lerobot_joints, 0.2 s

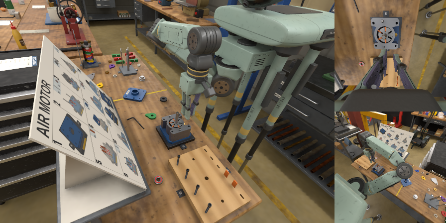R joints 47 115 -57 124 -50 100 -1, 505 134 140, 0 -1 -100, -100 2 0, 16. Torso joints 612. Base. Camera 812 504 524, -39 -66 -64, -89 46 7
{"j1.pos": 47.3, "j2.pos": 115.4, "j3.pos": -56.9, "j4.pos": 123.6, "j5.pos": -50.3, "j6.pos": 100.4, "j7.pos": -1.3, "grip.pos": 13, "t1.pos": 612.4, "forward.pos": 0.0, "left.pos": 0.0, "turn_left.pos": 0.0}

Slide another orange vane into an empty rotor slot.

{"j1.pos": 36.2, "j2.pos": 114.7, "j3.pos": -60.9, "j4.pos": 123.4, "j5.pos": -53.4, "j6.pos": 98.2, "j7.pos": 7.4, "grip.pos": 13, "t1.pos": 612.4, "forward.pos": 0.0, "left.pos": -0.1, "turn_left.pos": 0.0}
